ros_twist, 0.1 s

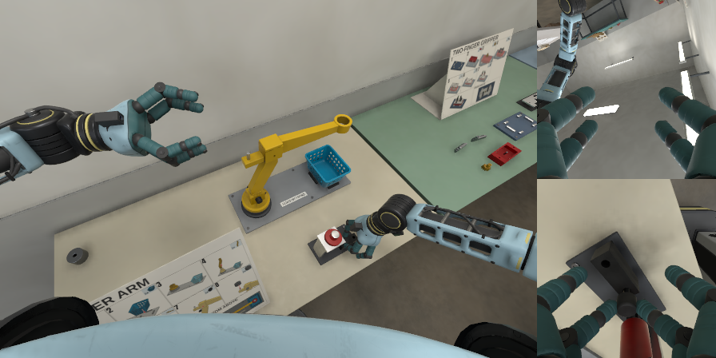R 361 -246 60, 0 18 -98, -100 0 0, 71, tips 18 -44 131, 19 43 131, -19 16 130, -19 -16 130. L 392 140 503, 18 -98 0, 91 17 38, 58, tips 19 37 130, 19 -37 131, -19 -37 131, -19 37 131. Base. Head 3 57. Camera 123 4 765, 54 3 -84, 5 -100 0

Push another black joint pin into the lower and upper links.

right_twist: {linear: {x: 0.000, y: 0.000, z: 0.047}, angular: {x: 0.00, y: 0.00, z: 0.00}}
right_gripper: {position: 0.071}
right_thumb: {thumb_x: 0.000, thumb_y: 0.000, thumb_z: 0.000}
right_index: {index_x: 0.000, index_y: 0.000, index_z: 0.000}
right_middle: {middle_x: 0.000, middle_y: 0.000, middle_z: 0.000}
right_ring: {ring_x: 0.000, ring_y: 0.000, ring_z: 0.000}
left_twist: {linear: {x: 0.000, y: 0.000, z: 0.000}, angular: {x: 0.00, y: 0.00, z: 0.00}}
left_gripper: {position: 0.058}
left_thumb: {thumb_x: 0.000, thumb_y: 0.000, thumb_z: 0.000}
left_index: {index_x: 0.000, index_y: 0.000, index_z: 0.000}
left_middle: {middle_x: 0.000, middle_y: 0.000, middle_z: 0.000}
left_ring: {ring_x: 0.000, ring_y: 0.000, ring_z: 0.000}
cmd_vel: {linear: {x: 0.000, y: 0.000}, angular: {z: 0.00}}
head: {pan: 0.00, tilt: 0.00}
